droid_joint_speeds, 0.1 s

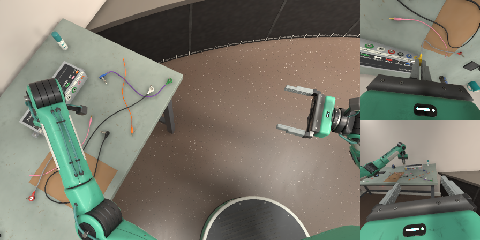R joints 40 28 -18 137 -121 62 8, 509 -68 246, 56 82 -7, 83 -56 5, 110. L joints 82 45 -48 52 39 -111 49, 710 622 136, 1 35 -94, -86 48 17, 6. Torso joints 457. Camera 340 288 959, 30 -8 -95, -29 -96 -1

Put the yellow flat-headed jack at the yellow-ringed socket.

[0.00, 0.00, 0.00, 0.00, 0.00, 0.00, 0.00, 0.00, -0.16, 0.02, 0.26, -0.02, -0.10, 0.01, 1.05, 1.00, 0.000]
